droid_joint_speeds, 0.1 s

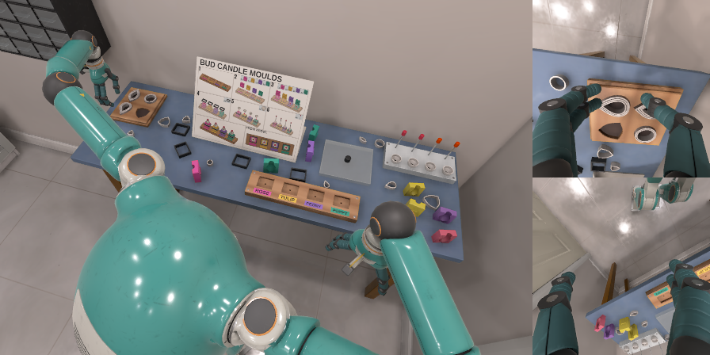R joints 130 103 -68 133 124 -101 -27, 331 -278 212, 0 0 -100, 0 100 0, 126, tips 0 -75 146, 12 74 147, -12 74 147. L joints 110 125 -116 54 -57 79 -18, 218 796 64, 1 -2 -100, 81 59 0, 55, tips 0 36 146, 12 -35 146, -12 -35 147. Torso joints 366. Base. Camera 2 -295 929, 39 39 -83, 74 -68 3

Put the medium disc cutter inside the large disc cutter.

[0.01, -0.03, 0.01, 0.00, 0.01, -0.01, 0.04, 0.00, 0.000, 0.000, 0.000, 0.000, 0.000, 0.000, 0.000, 0.000, 0.000, 0.02, -0.04, -0.07, -0.07, 0.05, -0.01, -0.05, 0.56, 0.000, 0.000, 0.000, 0.000, 0.000, 0.000, 0.000, 0.000, 0.000, 0.000, 0.069, -0.072, 0.00]
